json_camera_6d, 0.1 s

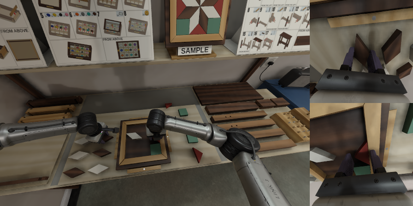R 5 182 577, 0 63 78, 99 -10 8, 46. L -292 196 583, 0 63 78, -17 77 -62, 37. Base. Head 5 51. Camera 618, 0 -63 -78
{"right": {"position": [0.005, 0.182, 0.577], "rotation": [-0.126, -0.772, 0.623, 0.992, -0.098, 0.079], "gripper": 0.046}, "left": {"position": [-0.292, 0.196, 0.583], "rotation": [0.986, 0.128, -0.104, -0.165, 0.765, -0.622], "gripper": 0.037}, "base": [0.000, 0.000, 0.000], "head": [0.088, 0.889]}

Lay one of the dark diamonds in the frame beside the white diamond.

{"right": {"position": [0.013, 0.177, 0.566], "rotation": [-0.126, -0.772, 0.622, 0.992, -0.098, 0.079], "gripper": 0.056}, "left": {"position": [-0.290, 0.184, 0.567], "rotation": [0.988, 0.122, -0.098, -0.157, 0.767, -0.623], "gripper": 0.028}, "base": [0.000, 0.000, 0.000], "head": [0.088, 0.890]}
